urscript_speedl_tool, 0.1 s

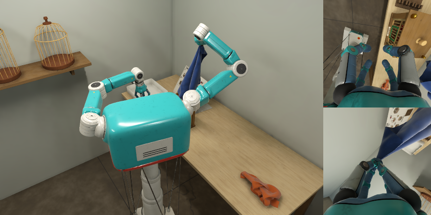R 235 571 1463, 15 57 81, -99 14 9, 0, tips 0 -6 125, 3 0 126, 0 8 124, -7 0 124. L -152 972 1454, 11 98 14, 3 -14 99, 38, tips 0 26 123, 26 0 123, 0 -26 123, -26 0 123. Base. Camera 1353, -1 59 81, 100 2 0

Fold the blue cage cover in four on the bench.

speedl(in_tool([0.000, 0.000, 0.000, 0.00, 0.00, 0.00]), a=5) # right
rq_move(255) # right
set_thumb([0.000, 0.000, 0.000]) # right
set_index([0.000, 0.000, 0.000]) # right
set_middle([0.000, 0.000, 0.000]) # right
set_ring([0.000, 0.000, 0.000]) # right
speedl(in_tool([0.000, 0.000, 0.000, 0.00, 0.00, 0.00]), a=5) # left
rq_move(178) # left
set_thumb([0.000, 0.000, 0.000]) # left
set_index([0.000, 0.000, 0.000]) # left
set_middle([0.000, 0.000, 0.000]) # left
set_ring([0.000, 0.000, 0.000]) # left
set_base([0.003, 0.005, -0.10])
